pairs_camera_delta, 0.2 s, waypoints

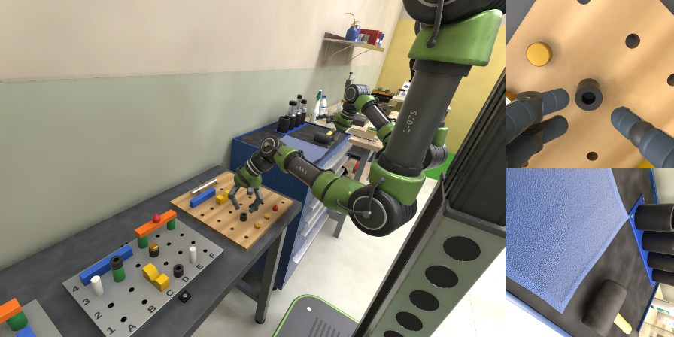R 342 -177 1150, -40 24 88, -20 -97 17, 126, tips 0 -75 146, 12 74 147, -12 74 147. L -29 133 845, -11 87 47, -99 -10 -6, 31, tips 0 25 146, 12 -24 146, -12 -24 147. Base. Camera 1439, 11 -88 -47

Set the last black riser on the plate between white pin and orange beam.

R: position x=+0 y=+0 z=+0 thumb thumb_x=+0 thumb_y=+0 thumb_z=+0 index index_x=+0 index_y=+0 index_z=+0 middle middle_x=+0 middle_y=+0 middle_z=+0 | L: position x=+0 y=+0 z=+0 rotation rx=-0.1 ry=-0.1 rz=+0.0 grip=+1 thumb thumb_x=+0 thumb_y=+0 thumb_z=+0 index index_x=+0 index_y=+0 index_z=+0 middle middle_x=+0 middle_y=+0 middle_z=+0 | base forward=+0 left=+0 turn_left=+0.0
